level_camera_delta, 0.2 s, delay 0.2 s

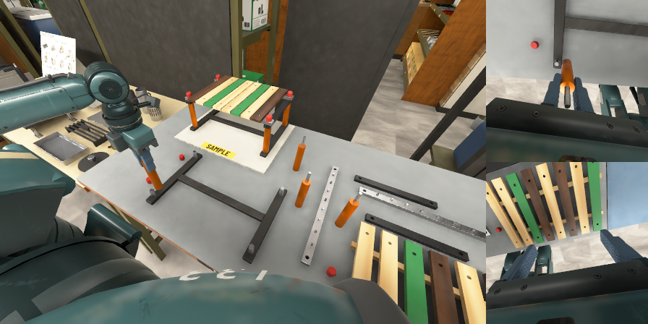R 477 256 -7, 0 100 0, 87 0 -49, 110. L -247 358 355, 0 100 0, 80 -1 -61, 21. Base. Head 30 45. Camera 516, 0 70 71, 100 0 0

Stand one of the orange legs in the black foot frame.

R500500500 L472512502500500501479 B500500500
